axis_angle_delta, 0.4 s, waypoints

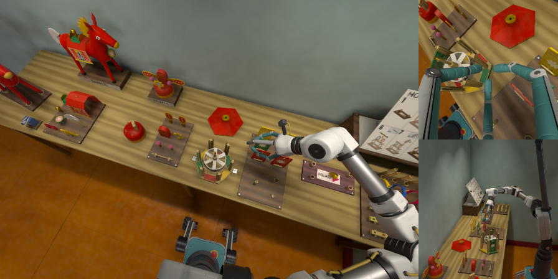R 587 -99 198, 23 58 -78, 21 -81 -55, 24, tips 0 -19 199, 16 9 200, -16 9 200. Base. Camera 246 5 935, 40 10 -91, 23 -97 -1

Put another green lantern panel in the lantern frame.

position: 6.2 -6.6 -3.3; rotation: 0.04 -0.05 1.00 16.5; thumb: 0.0 0.0 0.0; index: 0.0 0.1 0.0; middle: 0.1 0.0 0.0
base: 0.0 0.0 0.0
